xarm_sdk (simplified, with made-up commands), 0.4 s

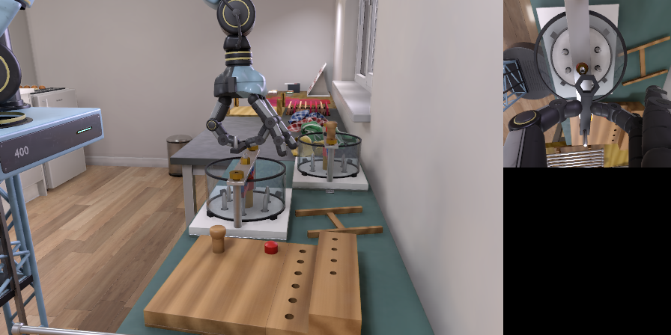R 553 167 192, 5 -9 -99, 100 -7 6, 12, tips 0 -20 158, 30 108 170, 0 15 160, -30 94 176. Camera 731 -689 406, -18 94 -29, 98 18 -1
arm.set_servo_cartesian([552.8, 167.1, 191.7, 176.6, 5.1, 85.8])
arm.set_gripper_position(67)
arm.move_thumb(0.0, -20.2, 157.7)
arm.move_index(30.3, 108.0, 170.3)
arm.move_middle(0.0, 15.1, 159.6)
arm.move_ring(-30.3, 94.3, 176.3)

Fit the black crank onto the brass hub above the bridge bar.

arm.set_servo_cartesian([548.9, 182.7, 167.5, 176.6, 4.7, 92.4])
arm.set_gripper_position(1)
arm.move_thumb(0.0, -10.8, 153.1)
arm.move_index(30.3, 108.2, 170.4)
arm.move_middle(0.0, 0.1, 151.5)
arm.move_ring(-30.3, 94.2, 176.3)
